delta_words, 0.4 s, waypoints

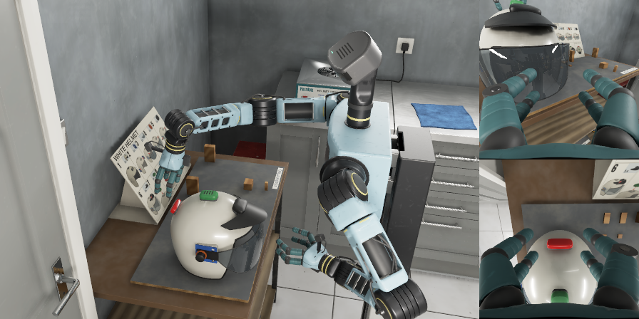R -215 903 1338, -22 97 5, 21 0 98, 66, tips 19 -42 131, 19 40 131, -19 41 131, -19 -40 131. L 159 1054 1249, -73 0 68, 68 0 73, 62, tips 19 40 131, 19 -38 132, -19 -38 132, -19 38 131. Base. Camera 1189, 0 52 85, 100 -1 0

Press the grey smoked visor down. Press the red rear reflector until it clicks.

R up 34 tipaway 0 open 4t500498500i500502500m500502500r500497500 L right 33 near 7 tipaway 0 open 8t500503500i500495500m500495500r500505500 B500500500
